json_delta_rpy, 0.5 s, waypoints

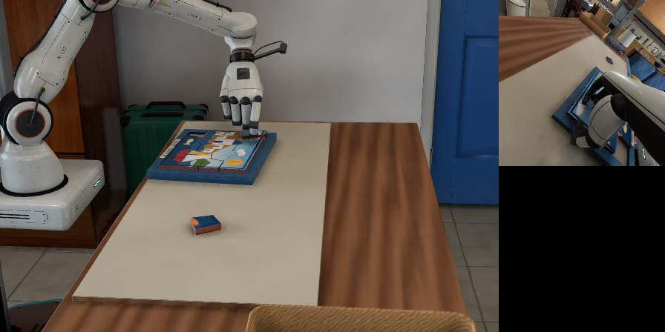R 610 205 42, 4 0 -100, 12 -99 1, 27, tips 22 31 156, 24 95 156, 9 64 89, -14 60 80, -31 59 72. Base. Camera 861 -1649 697, -13 92 -37, 99 13 -3

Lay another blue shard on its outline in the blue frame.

{"arm": {"position": {"x": -0.1, "y": 0.0, "z": 0.3}, "grip": 0.24, "thumb": {"thumb_x": -1.1, "thumb_y": -4.4, "thumb_z": 2.9}, "index": {"index_x": -1.0, "index_y": 6.3, "index_z": 0.9}, "middle": {"middle_x": 0.0, "middle_y": -1.0, "middle_z": 4.0}, "ring": {"ring_x": 0.0, "ring_y": -1.0, "ring_z": 2.0}, "little": {"little_x": 0.0, "little_y": -1.0, "little_z": 2.0}}}
